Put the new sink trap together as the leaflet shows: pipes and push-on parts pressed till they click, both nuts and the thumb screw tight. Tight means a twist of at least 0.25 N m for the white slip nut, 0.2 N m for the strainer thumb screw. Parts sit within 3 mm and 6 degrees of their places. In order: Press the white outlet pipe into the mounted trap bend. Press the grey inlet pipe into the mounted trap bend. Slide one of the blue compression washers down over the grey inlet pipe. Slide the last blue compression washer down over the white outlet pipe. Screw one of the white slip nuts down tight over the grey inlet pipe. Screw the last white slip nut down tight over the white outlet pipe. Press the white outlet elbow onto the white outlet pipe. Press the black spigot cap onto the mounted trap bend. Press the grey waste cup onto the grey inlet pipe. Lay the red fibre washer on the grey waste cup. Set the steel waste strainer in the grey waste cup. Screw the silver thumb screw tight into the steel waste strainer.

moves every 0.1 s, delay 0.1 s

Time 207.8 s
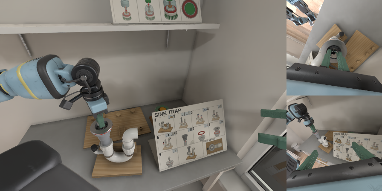C534 R575556304432540561568504573110e629581212 L456587334500600500441500581022e383541312

hold
hold
L500500500500487500500
L500500500500465500500
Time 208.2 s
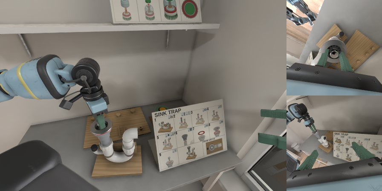C534 R575556304432540561568504573110e629581212 L456587334500600500441500581036e383541312

L500500500500450500500
L500500500501445500500e500496499
L500500500501445501500
L500500500500445500500
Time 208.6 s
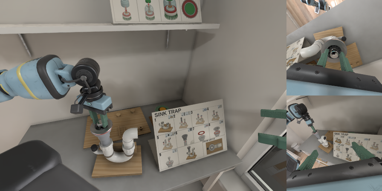C534 R575556304432540561568504573110e629581212 L456588334500600500404500529036e383541312

L500501500500444500500
L500500500500445500500
L500500500501444500500e499497499
L500500500501445500500
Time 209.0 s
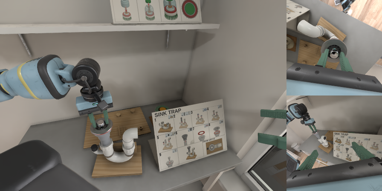C534 R575557305432540561568504573110e629581212 L457588334500600500414500448036e383541312

L500500500501445500500
L500500500500444500500
L500500500500444500500
L500500500501444500500e499497499
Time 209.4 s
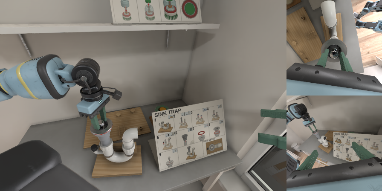C534 R575556304432540561568504573110e629581212 L456588334500600500481500402036e383540312

L500500500501445500500
L500499500501445500500
L500500500500444500500
L500500500500444500500e501496500
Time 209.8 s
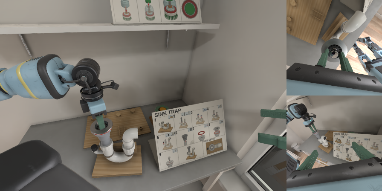C534 R575556305432540561568504573110e629581212 L456588335500600500560500420036e383540312

L500500500500444500500
L500500500501444500500
L500500500501444500500
L500500500500445500500
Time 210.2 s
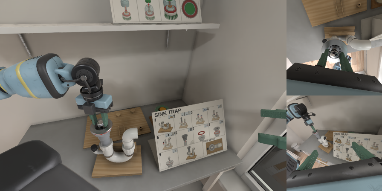C534 R575556304432540561568504573110e629581212 L456587334500600500600500491036e383539312

L500500500500445500500e501497500
L500500500500445500500
L500500500501445500500
L499500500500444501500
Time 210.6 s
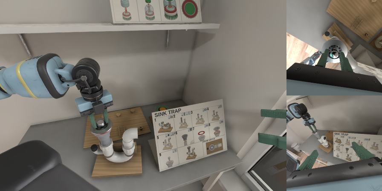C534 R575556304432540561568504573110e629581212 L456587334500600500574500568036e383538312

L500500499500456501500
L500500500500479500500
L500500500
L500500500
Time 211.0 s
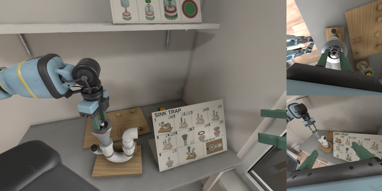C534 R575556304432540561568504573110e629581212 L456587334500600500522500598036e383539312

L500500500500500500464
hold
hold
hold
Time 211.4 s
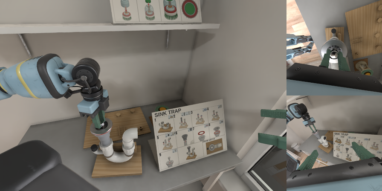C534 R575556304432540561568504573110e629581212 L456587334500600500522500598024e383539312

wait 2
L500500500500524500500e499497499
L500500500500547500500
L500500499500555500500
L500500499499555500500
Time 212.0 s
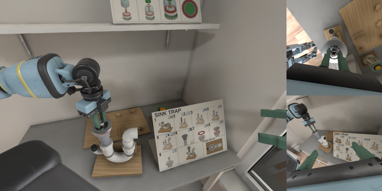C534 R575556305432540561568504573110e629581212 L456588335500600500553500585024e383538312

L500500500499556500500
L500500499499556500500e500500500
L500500499499555500500
L500500500499556500500
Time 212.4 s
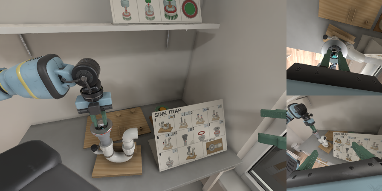C534 R575556305432540561568504573110e629581212 L456588335500600501598500517024e383539312

L500500500499556500500e500499500
L500500500499556500500
L500500499499555500500
L500500500499555500500
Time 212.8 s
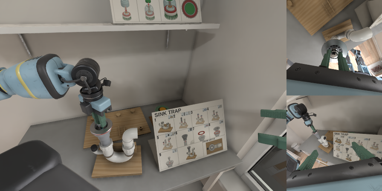C534 R575556304432540561568504573110e629581212 L456587334500600500579500438024e383539312

L500500500499556500500e500499500
L500500500499556500500
L500500500499556500500
L499500500499556500500
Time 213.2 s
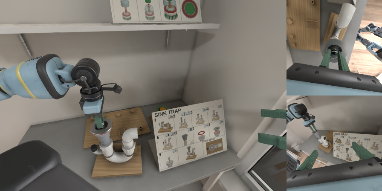C534 R575556304432540561568504573110e629581212 L456587334500600501508501400024e383539312

L499500500499555500500
L500500500499555500500e501497500
L500500500499556501500
L500500500499556501500
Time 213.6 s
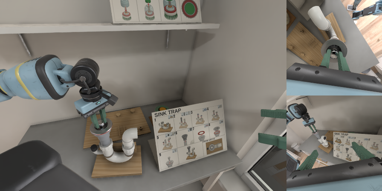C534 R575556304432540561568504573110e629581212 L456588334501600501431501427024e383540312

L500500500499555501500
L500500500499556501500
L500500500499556501500
L500500500499556501500e501498501
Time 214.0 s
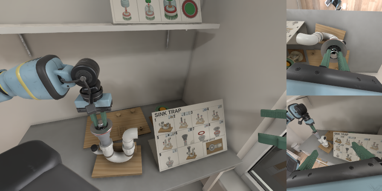C534 R575556304432540561568504573110e629581212 L456588334501600500400501502024e383541312

L500500500500556500500
L500500500500552500500
L500500500500532500500
L500500500500512500500
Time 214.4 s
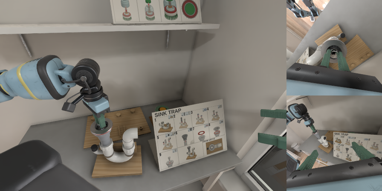C534 R575556305432540561568504573110e629581212 L456588334500600500433500575024e383541312

hold
hold
L500500500500499500512
hold
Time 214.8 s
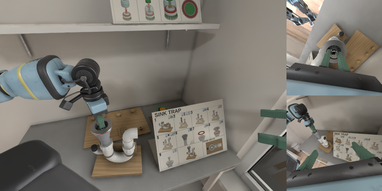C534 R575556305432540561568504573110e629581212 L456588334500600500442500581024e383541312

hold
hold
L500500500500497500500
L500500500500477500500
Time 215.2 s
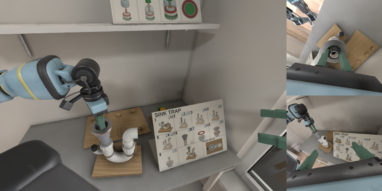C534 R575556305432540561568504573110e629581212 L456588334500600500441500581036e383541312

L500500500500456500500e501497500
L500500500500446500500
L500500500500445500500
L500500500500445500500
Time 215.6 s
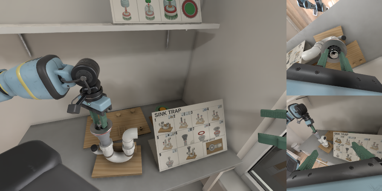C534 R575556304432540561568504573110e629581212 L456588334501600500408501539036e383541312

L500500500501445501500e500497500
L500500500501445501500
L501500500501444500500
L500500500500444499500
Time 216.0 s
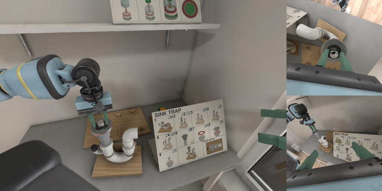C534 R575556305432540561568504573110e629581212 L456588334500600500409500458036e383540312

L500500500500444500500e498498499
L500500500500445500500
L500500501501445500500
L500500500501444500500
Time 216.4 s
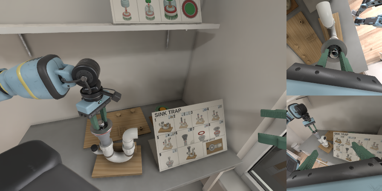C534 R575556305432540561568504573110e629581212 L457588334500600500470500405036e383540312

L500500500500444500500e501497500
L500500500500445500500
L500500500501444500500
L500500500501444500500
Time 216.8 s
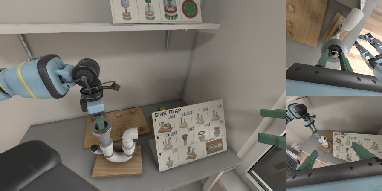C534 R575556305432540561568504573110e629581212 L456588335500600500551500414036e383539312

L500500500500445500500e501497500
L500500500500444500500
L500500500501448500500
L500500500500468500500
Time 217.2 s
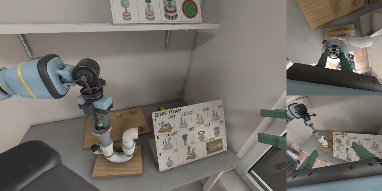C534 R575556305432540561568504573110e629581212 L457588335500600500598500480036e383539312

L500500500500489500500
hold
L500500500500500501465
hold
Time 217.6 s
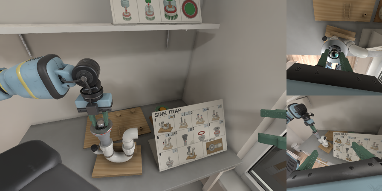C534 R575556305432540561568504573110e629581212 L457588335500600500600500509036e383539312

hold
hold
hold
hold
L500500500500522500500
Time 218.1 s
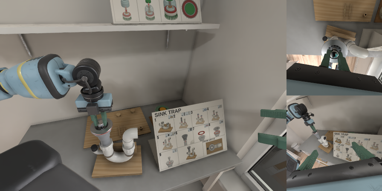C534 R575556305432540561568504573110e629581212 L456588335499600500600501509023e384539312

L500500500499544500500
L500500500499551500500e498499499
L500500500499551500500
L500500500499552500500
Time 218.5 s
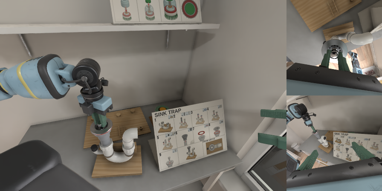C534 R575556305432540561568504573110e629581212 L456588334500600500587501450023e383539312

L500500500499552500500
L500500500499552499500
L500500500499552499500e500499499
L500500500499552500500
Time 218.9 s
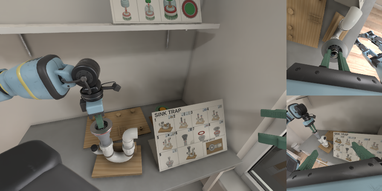C534 R575556305432540561568504573110e629581212 L456588335500600501527501404023e383540312

L500500500499552500500
L500500500499552500500
L500500500499552500500e500499500
L500500500499552501500
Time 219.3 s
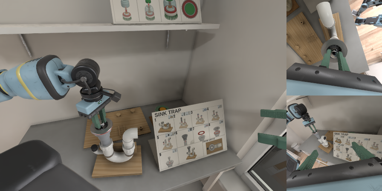C534 R575557305432540561568504573110e629581212 L456588335501600501451501413023e383541312

L500500500499552501500
L500500500499552501500
L500501500499548501500
L500504500499531501500
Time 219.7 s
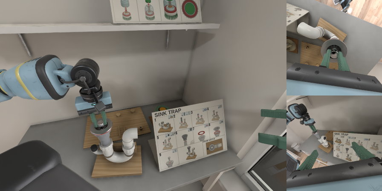C534 R575556304432540561568504573110e629580212 L456588334501600501404501472023e383541312

L500508500499514501500
L500508500499518501500e501500501
L500508500499531501500e501500501
L500508500499536501500
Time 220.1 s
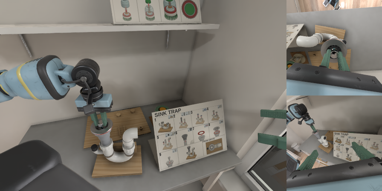C534 R575557305432540561568504573110e629581212 L457588335501600501400501507023e383541312

L500508500499535501500
L500508500499531501500
L500508500499524501500
L500508500499515500500
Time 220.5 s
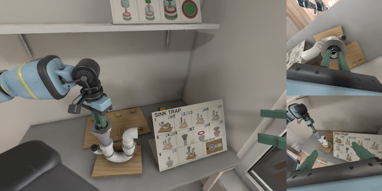C534 R575557305432540561568504573110e629581212 L456588335500600500414500551024e383541312

hold
hold
hold
L500504499
L500501499500501501517
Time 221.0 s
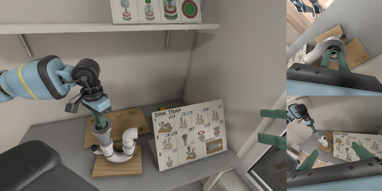C534 R575556305432540561568504573110e629581212 L456588335501600500419501558024e383541312

L500500500
hold
hold
hold
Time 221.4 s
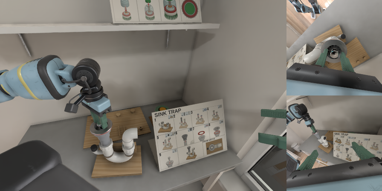C534 R575556304432540561568504573110e629580212 L456588334500600500419500559041e383541312

hold
L501487497e500491499
L504474492e503488501
L513477477e507489505
L521489462e512488509
